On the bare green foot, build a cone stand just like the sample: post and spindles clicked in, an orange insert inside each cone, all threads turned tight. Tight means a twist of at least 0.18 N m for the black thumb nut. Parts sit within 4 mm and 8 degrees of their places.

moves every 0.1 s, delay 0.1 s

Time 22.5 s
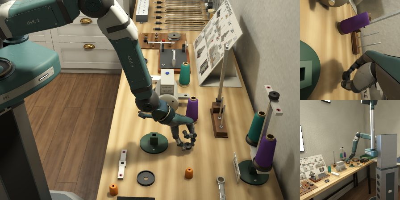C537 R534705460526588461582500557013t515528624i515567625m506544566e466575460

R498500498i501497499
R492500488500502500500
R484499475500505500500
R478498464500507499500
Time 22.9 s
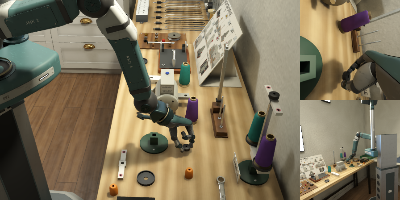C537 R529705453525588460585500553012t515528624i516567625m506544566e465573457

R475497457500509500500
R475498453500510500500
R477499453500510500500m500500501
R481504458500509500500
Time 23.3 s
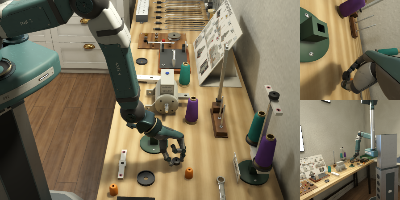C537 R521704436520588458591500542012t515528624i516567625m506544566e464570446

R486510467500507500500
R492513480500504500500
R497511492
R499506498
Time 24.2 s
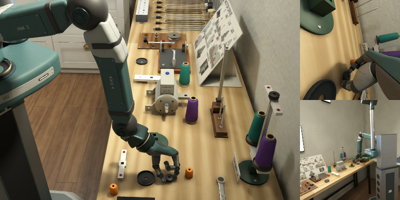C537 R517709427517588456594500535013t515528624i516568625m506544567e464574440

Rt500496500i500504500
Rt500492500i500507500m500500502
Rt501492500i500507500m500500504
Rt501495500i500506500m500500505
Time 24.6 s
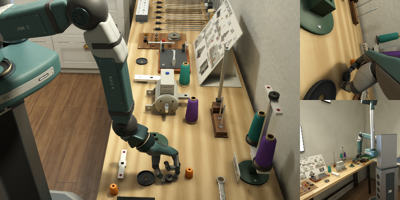C537 R517709427517588456594500535021t514523624i515573625m506544568e464574440

Ri500502500m500500505
R500496500i500499500
R499489501i500498500
R499484503500499500500m500500501
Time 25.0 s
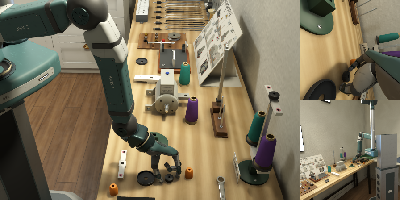C537 R517708427517588456594500535025t515519624i515576625m506544573e464572440

R498484503
R498488502
R499494500
hold
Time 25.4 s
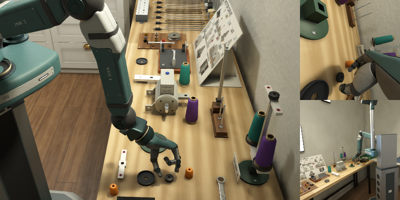C537 R516702428517588456593500536025t515519624i515575625m506544574e462568441

hold
hold
R499494503500499500500
R498488506
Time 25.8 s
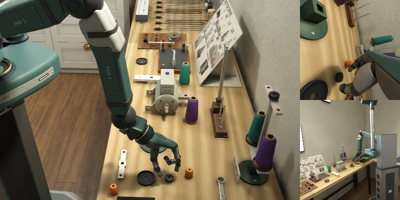C537 R516701429517588456593500537025t515519624i515575625m506544574e461567442

R498490505
hold
hold
hold
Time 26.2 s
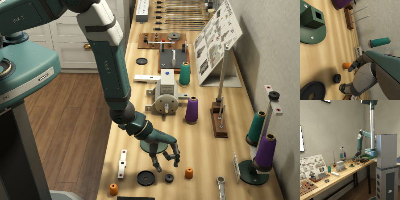C537 R515698430518588457593500537025t515519624i515575625m506544574e461565442

hold
Rt500497501i500504501m500500504
Rt500487502i502515502m499504523
Rt500477501i505523501m498523542
Rt500474498i506522499m498555544
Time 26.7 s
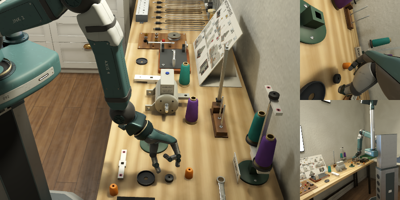C537 R515698430518588457593500537047t515507626i517589627m505548598e461565442

Rt500481497i506517497m499553527
Rm503540508
Rm502518500
Ri501501500
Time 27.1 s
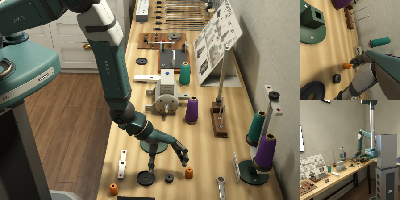C537 R515698430518588457593500537096t515488623i523606624m506605625e461565442

hold
hold
R502485504502501500500t500510501i500495501m500494500
R505470509505503499500t500516501i500487501m500488500
R510460517507503497500t500515501m500488500
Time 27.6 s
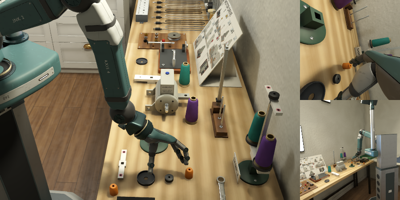C537 R516694431517589458593499536094t515493624i523601626m506603625e458559444

R515459525507502495500t500512500m500488500
R519461531508501493500t500513500i500493499m500488500
R520463534508501491500t500513500i500490500m500488500
R520463535508501491500t500512500i500489500m501488500
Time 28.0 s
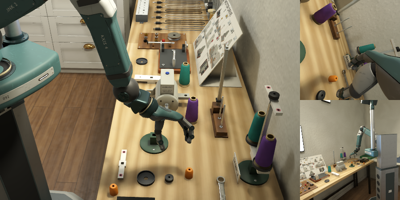C537 R523678443523592467594488532062t515511624i523588626m506587625e452549451

R521463535509500492500t500510500i500489500m501488500
R521463534509500493500t500508500i500489500m500488500
R521462533510501493500t500502500i500490500m500495500
R521461532510501494500t500502500i500494500m500495500
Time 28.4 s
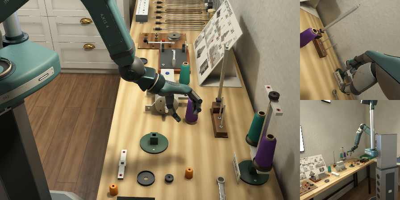C537 R532662457534592479592473529036t515523625i523574626m506572625e446542457

R521460532510501496500i500498500m500499500
R522460531510501497500t501507499i500498499m500496499
R522461532510501499500t500501500m500499500
R523462533510501500500i500499500
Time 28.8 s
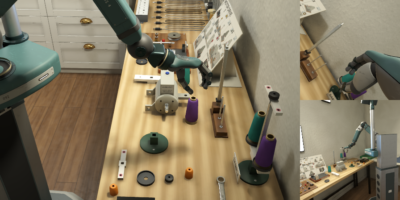C537 R541645471538592492591464522028t515526624i523569625m507569625e440537461

R524464534510501501500
R526467536509501503500t500499500
R527471537509501504500
R528475540509501506500
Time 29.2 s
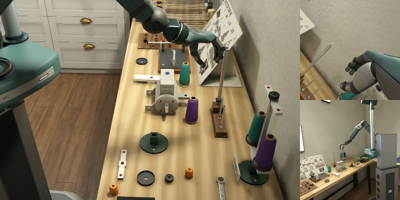C537 R551630486535594505592465516030t515524624i523569625m507569625e439536465

R529479542508501508500
R531485544507501511500
R531493543506502512500
R524505533505502510500
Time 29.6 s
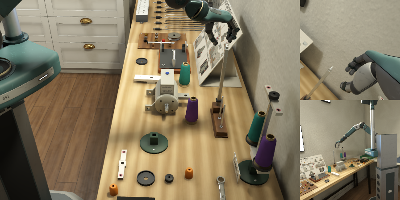C537 R565622507519597515597480511030t515524624i523569625m507569625e448546472

R515514522504502507500
R506511510502502503500
R501504503501501501500
hold
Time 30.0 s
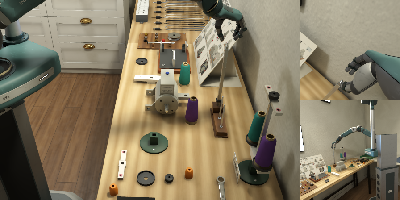C537 R568627513512598518599486508030t515524624i523569625m507569625e453553475

hold
R501511500
R501523500
R500528500
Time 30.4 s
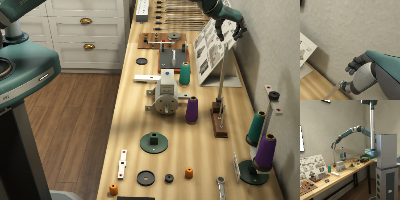C537 R568630513512598518599486508030t515524624i523569625m507569625e454555475

R500525500
R499524500
R500523500
R500524500
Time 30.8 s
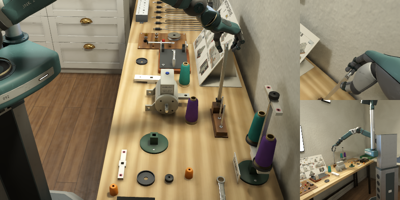C537 R568640513512598518599486508030t515524624i523569625m507569625e456559476

R500524500
R499522500
R500519500
R500511500
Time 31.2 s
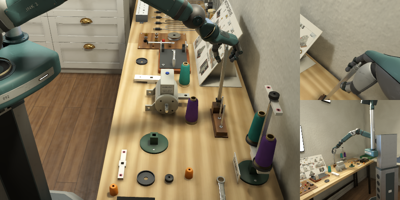C537 R568650513512598519599486508030t515524624i523569625m507569625e459564476

hold
hold
Rt500505500i500495500m500495500
R500500499
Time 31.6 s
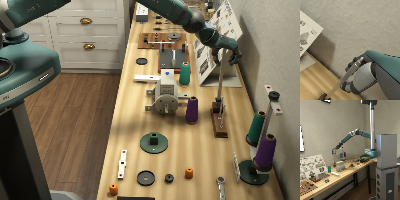C537 R568652513512598519599486508028t515525624i523568626m507568625e459564477

Rt500505500i500495500m500495500
Rt500504500i500494500m500495500
Rt500504500i500495500m500495500
Rt500504500i500494500m500495500
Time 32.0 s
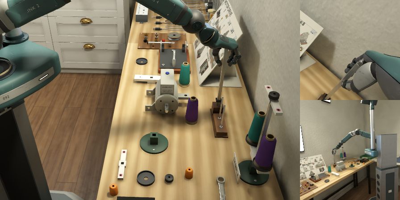C537 R568652513512598519599486508015t515531624i523561626m507561625e459564476

Rt500504500i500494500m500495500
Rt500504500i500494500m500495500
Rt500499500i500499500m500495500
Ri500500499m500495500
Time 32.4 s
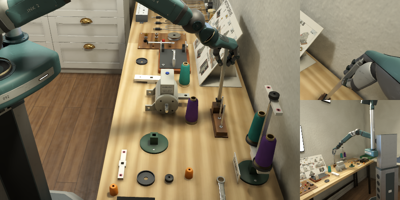C537 R568652513512598519599486507009t515533625i524557626m507556626e459564476

Rt500504499i500496499m500499499
Rt500510497i499494498m500499498
R500499500t500511498
R500494500t501510497i499494498m499498499
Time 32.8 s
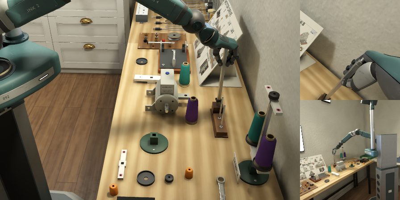C537 R568652513512598518599486507007t515533624i524556626m507555625e459564476

R500487501
R499477501t501510497i499493498m500497499
R499470500t501511497i498491497
R499470500t502511497i497490497
